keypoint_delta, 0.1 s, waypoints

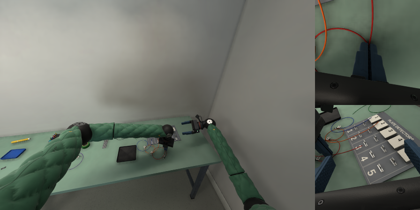R 219 630 661, -93 34 13, 14 0 99, 110. L 65 732 536, -1 100 6, 95 3 -30, 2. Base. Camera 758, 0 52 86, 100 0 0

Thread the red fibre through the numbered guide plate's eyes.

R501500500499501501500501501 L492500504503501498495500501 B500500500
